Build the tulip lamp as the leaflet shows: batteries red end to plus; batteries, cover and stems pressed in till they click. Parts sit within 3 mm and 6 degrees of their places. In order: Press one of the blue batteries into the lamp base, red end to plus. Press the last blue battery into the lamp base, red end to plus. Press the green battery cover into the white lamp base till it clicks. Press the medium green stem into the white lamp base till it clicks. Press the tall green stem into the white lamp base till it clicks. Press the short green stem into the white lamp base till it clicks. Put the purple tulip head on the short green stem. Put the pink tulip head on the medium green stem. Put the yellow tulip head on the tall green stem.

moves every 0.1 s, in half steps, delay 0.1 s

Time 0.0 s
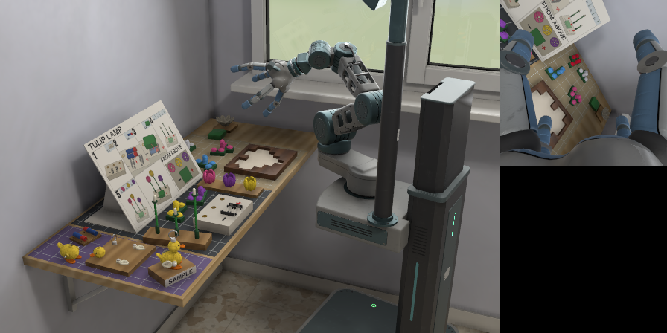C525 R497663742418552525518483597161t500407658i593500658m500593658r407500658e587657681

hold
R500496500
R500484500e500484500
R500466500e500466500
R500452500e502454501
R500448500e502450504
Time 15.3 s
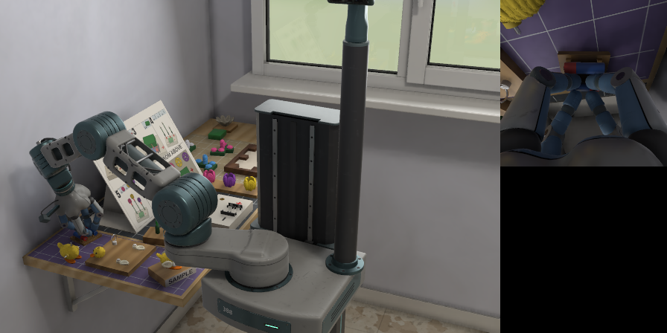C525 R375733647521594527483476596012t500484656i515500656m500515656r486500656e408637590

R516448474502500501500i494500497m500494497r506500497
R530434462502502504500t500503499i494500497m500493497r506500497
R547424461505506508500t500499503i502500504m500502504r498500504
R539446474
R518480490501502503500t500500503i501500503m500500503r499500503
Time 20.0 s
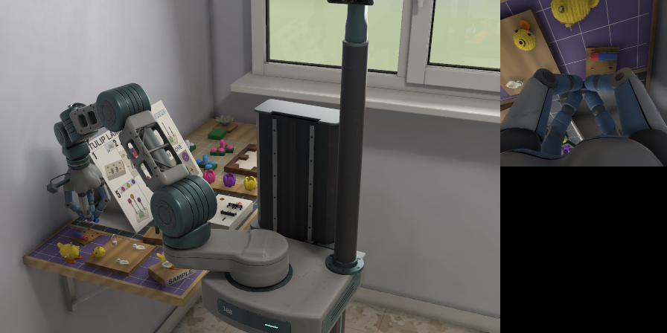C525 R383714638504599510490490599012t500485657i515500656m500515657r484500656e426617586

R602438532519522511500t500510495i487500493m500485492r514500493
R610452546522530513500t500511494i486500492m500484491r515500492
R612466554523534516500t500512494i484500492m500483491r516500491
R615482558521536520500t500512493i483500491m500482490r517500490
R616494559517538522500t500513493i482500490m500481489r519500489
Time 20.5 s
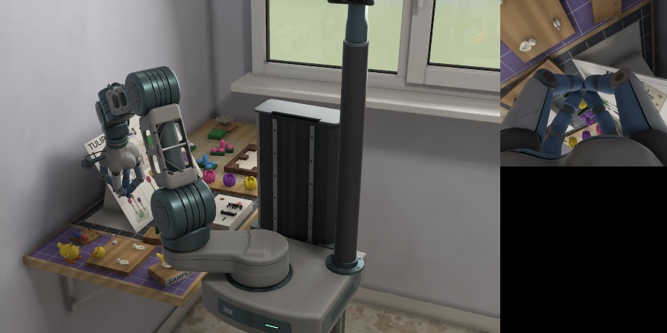C525 R409699646496596527514474596012t500485657i515500656m500515657r484500656e445605574

R617504554513542522500t500514493i481500489m500480488
R616512552505546522500t500515492i480500488m500479487r521500488
R618520548496548521500t500515491i479500487m500478486r522500487
R620528545489550522500t500516491i478500487m500477486r523500486
R618536537481554516500t500517490i477500485m500475484r524500485
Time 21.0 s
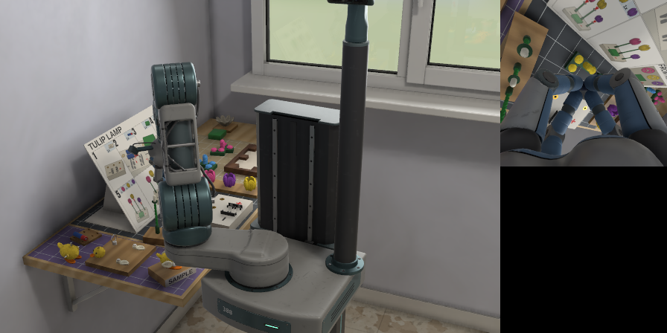C525 R439700661490592537554473580012t500485657i515500656m500515657r484500656e457603576

R618542529468558511500
R609546524459558506500t500518489i475500484m500473483r526500483
R599550518454554498500t500519489i474500483m500472482r527500483
R580552507461542495500t500520488i473500482m500471481r528500481
R558550500475526494500i472500481m500470480r529500481
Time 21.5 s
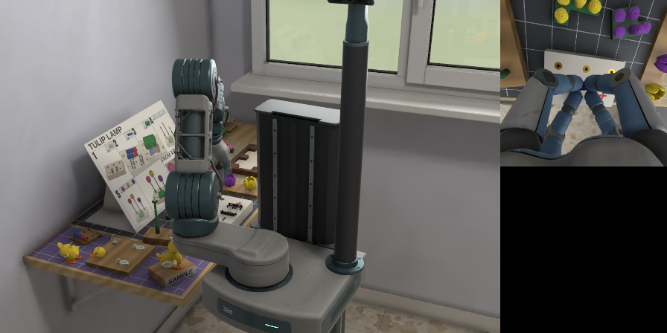C525 R468712668497599512588497547012t500485657i515500656m500515657r484500656e466608599

R537542497486514496500t500521487i471500480m500470479r530500480
R515532498t500522486i470500479m500469478r531500478
R503520499i469500478m500468477r532500478
Rt500523485i468500477m500467476r532500477
hold
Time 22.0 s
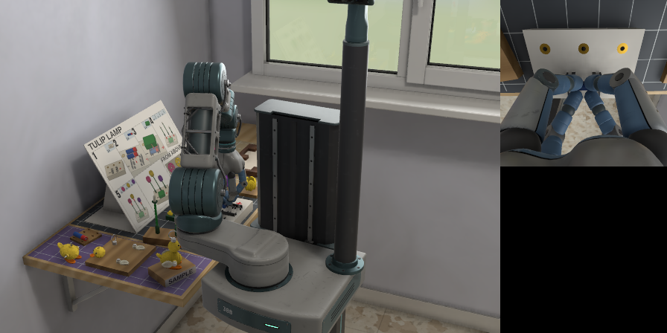C525 R477722668500600499594500535011t500485657i515500656m500515657r485500656e470613611

hold
hold
R499502502
R500504504
R500508504500498500500
R502510501
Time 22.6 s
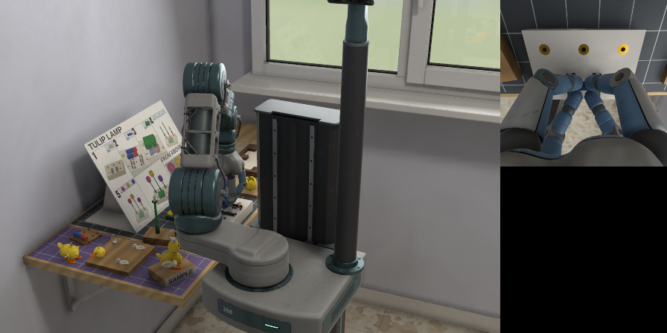C525 R477722668500600500594500535011t500485657i515500656m500515657r485500656e470614612

R501512498
R501512498
R500512500
R500510500
R500514500
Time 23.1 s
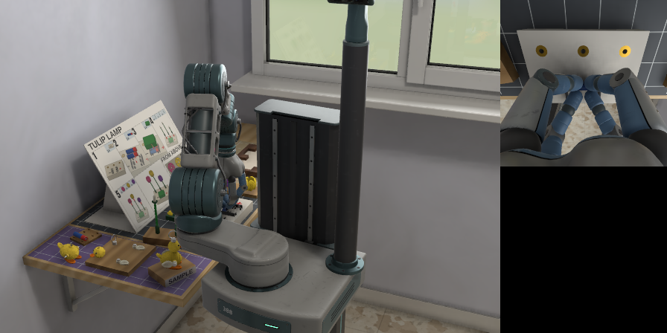C525 R477725668500600500593500536011t500485657i515500656m500515657r485500656e470614613

R500518500
R500518500
R500500500
R500500500500500500500
hold
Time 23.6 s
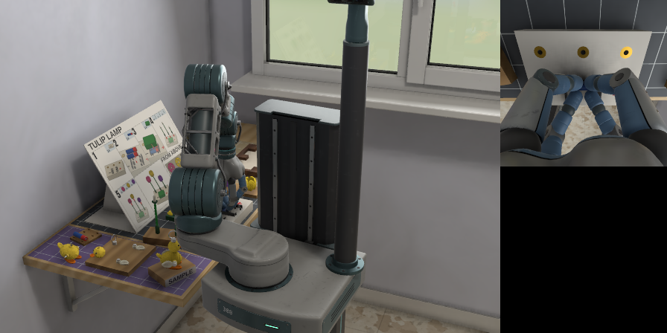C525 R477726668500600500593500536011t500485657i515500656m500515657r485500656e470615613

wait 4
R500502500t500520488i472500481m500471480r529500481
Rt500510494i485500491m500484490r516500491
Rt500498499i500500499m500500499r500500499
R500498500t500495501i505500501m500505501r496500501
R500484500t500494501m500506501r495500501
R496470502i505500502r495500502
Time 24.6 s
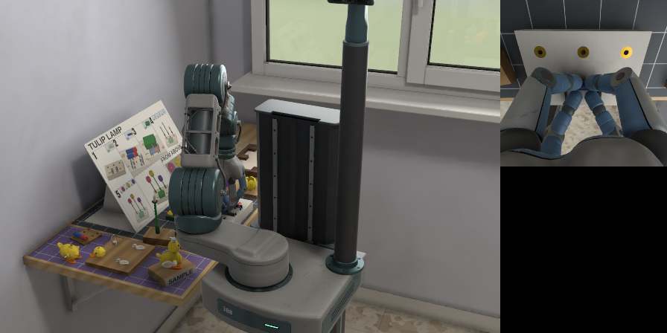C525 R477726668500600500593500536016t500482657i517500656m500517657r483500656e470615613

R475462503502500501500t500499500i502500501m500502501r497500501
R447458503503498502500r499500500
R418454500508492502500
R401450494513484506500
R392450486521476508500
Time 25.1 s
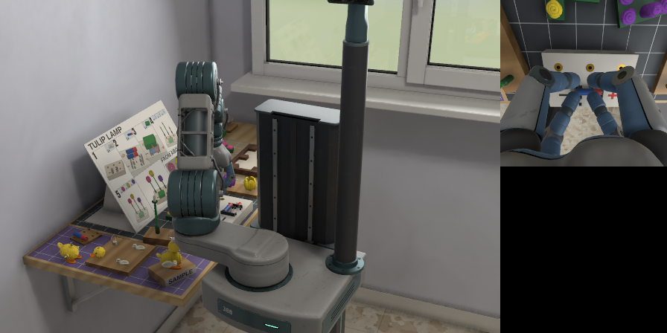C525 R465715668498600504592500539022t500480657i520500657m500520658r480500657e465611606

R390450480527468509500
R390452473528464508500
R389456468526462507500
R390462461524460503500
R390466454523460497500
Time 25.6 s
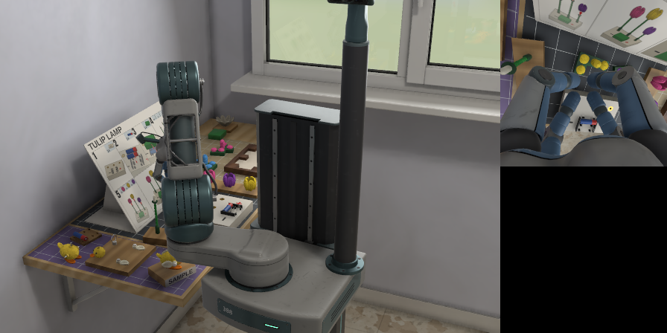C525 R435703662487596525576493565022t500480657i520500657m500520658r480500657e457605586

R390472450519458493500
R390478445513456489500
R390486445508456486500
R390496443503454483500
R389510444495452481500
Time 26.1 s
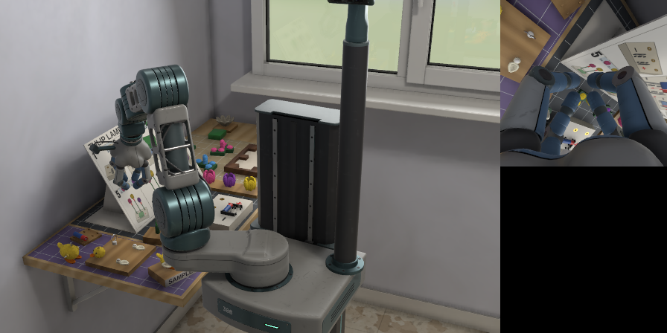C525 R407697648484594531544478587022t500480657i520500657m500520658r480500657e449604572

R391524453487450478500
R393542468478448475500
R400556484471450475500
R415562502470460480500
R433558513478470487500
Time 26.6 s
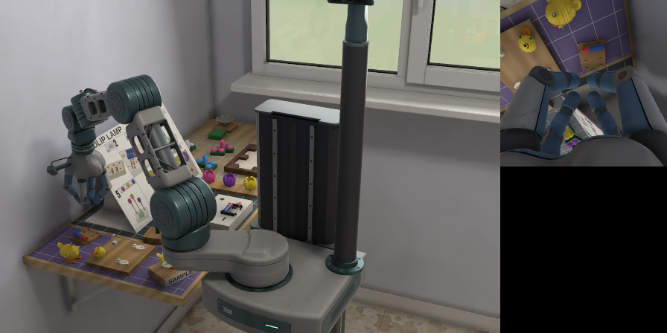C525 R379706638495599509498491600022t500480657i520500657m500520658r480500657e432613582

R456548515487484494500
R473534514494494499500
R488516509497498501500
hold
R501500503
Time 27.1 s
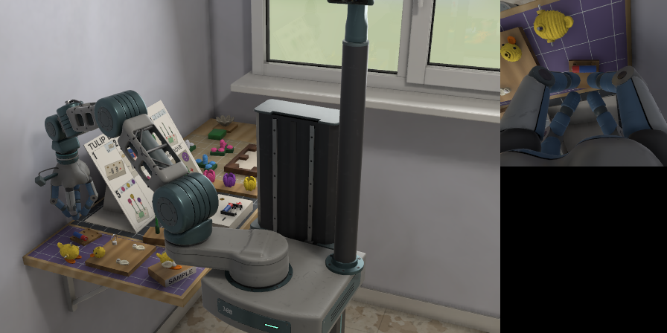C525 R370716641500600500486500599022t500480657i520500657m500520658r480500657e421626595

hold
hold
R500522500
R502548501
R502568501
R502572501
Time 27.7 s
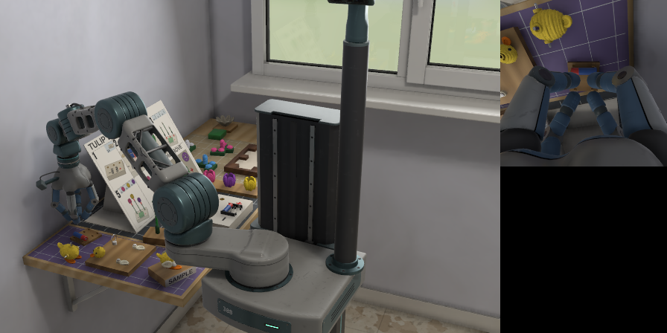C525 R370722641500600500487500599022t500480657i520500657m500520658r480500657e419629597

R501560498
R500542500
R500520500
hold
hold
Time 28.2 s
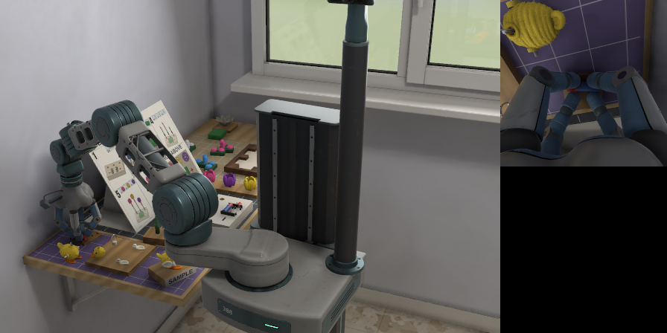C525 R370733641500600500487500599021t500480657i520500657m500520658r480500657e417633599

Rt500504500i496500500m500494499r504500500
R500504500
Rr504500500
Rt500503498i494500497m500492496r507500497
Rt500504497i493500496m500491495r508500495
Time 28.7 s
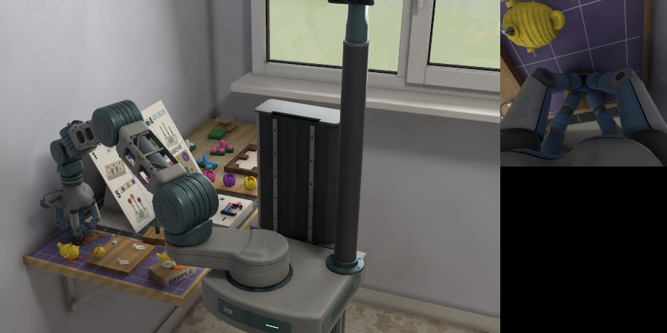C525 R370733641499600500487500599017t500482658i518500658m500518658r481500658e417633599

Rr508500496
Ri494500497r505500497
R501504498t500503499r503500499
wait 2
R501494498
R501480498
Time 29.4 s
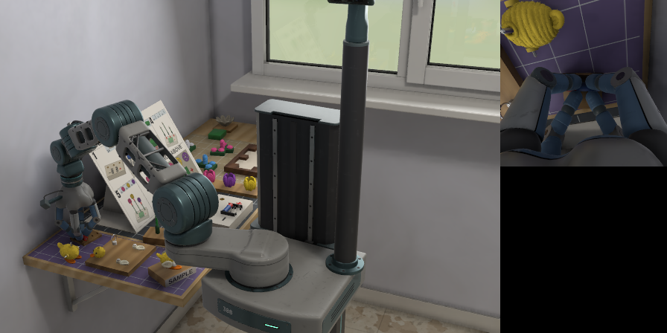C525 R370733641499600500487500599016t500483656i517500657m500518657r484500656e417633599

R509460494500498500500
R525442485502496501500t500503498i494500497m500493497r505500497
R547426480507492504500i493500497r506500497
R565414481512486507500t500505498i491500496m500491496r507500496
R583408490520476510500i490500495m500490495r509500496
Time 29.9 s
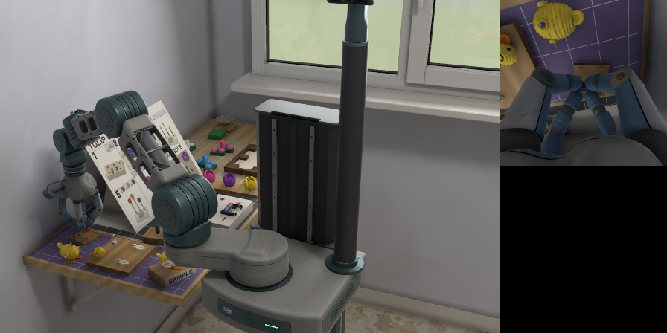C525 R377720639497600503482496598012t500484656i516500656m500515656r485500656e427619590

R594410503526464511500t500506497i489500494m500489494r510500495
R602420517529456510500t500507497i488500494m500488494r511500495
R608432530531452507500t500508496i487500493m500486492r512500493
R614450543531450503500i486500492m500485492r513500493
R615466549529450499500t500509495i484500492m500484491r514500492
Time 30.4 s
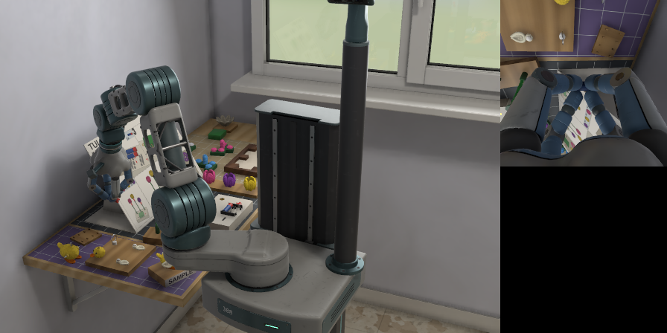C525 R400701642484596522455473585012t500484656i516500656m500515656r485500656e446605575

R618482553525450494500t500510495i483500491m500483490r516500491
R619496554523448488500
R622508550519446484500t500511494i481500489m500481489r518500490
R622518546513444478500t500512493i480500488m500480488r519500489
R622526541507442474500t500513493i479500487m500479487r520500488
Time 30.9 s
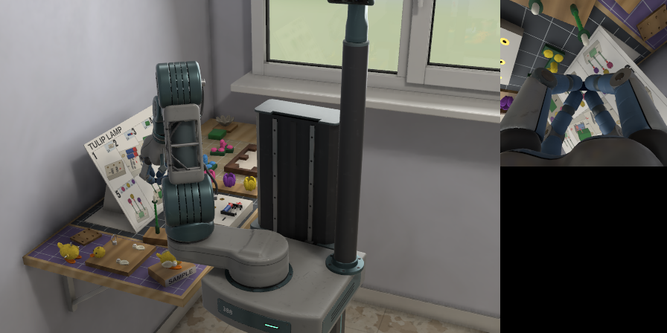C525 R434697657476591534418462543012t500484656i516500656m500515656r485500656e461602575

R622534534502440471500i478500486m500477486r521500487e540502569
R621538529494438468500t500514492i477500486m500476485r522500486
R619546523484434465500t500515492i476500485r523500486
R611550518477436465500t500516491i475500484m500474484r524500485
R603554511473442467500i474500483m500473482r525500483
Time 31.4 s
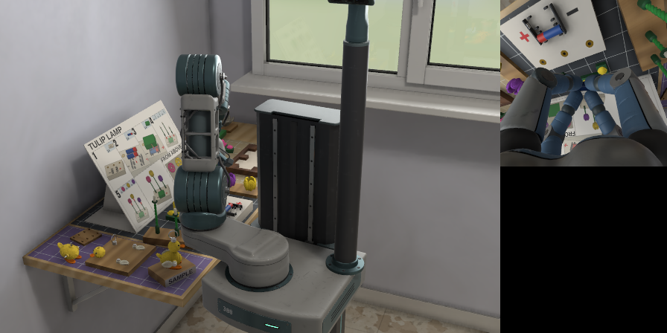C525 R462706664485597520401485497012t500484656i516500656m500515656r485500656e469603592

R586554505475456476500t500517490i473500482r526500483
R563552501483474485500t500518489i472500481m500471481r527500482
R539544498494490491500i471500480m500471480r528500481
R515532498t500519488i470500479m500470479r529500480
R503518499t500520488i469500478m500469478r530500479
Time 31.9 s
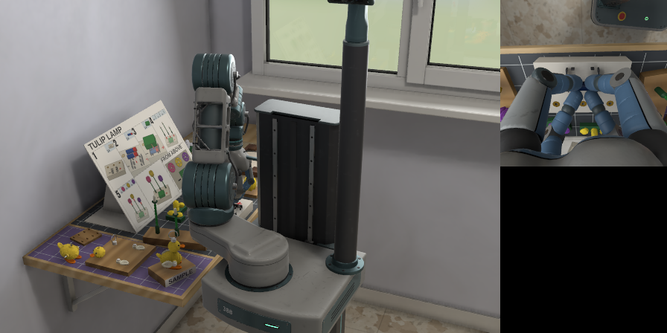C525 R483720665500600500406499465012t500484656i516500656m500515656r485500656e476608611

R498508499t500515491i476500484m500475484r523500485
R498502499500500500500t500514492i477500486m500477485r522500486
hold
hold
hold
R500502500500498500500
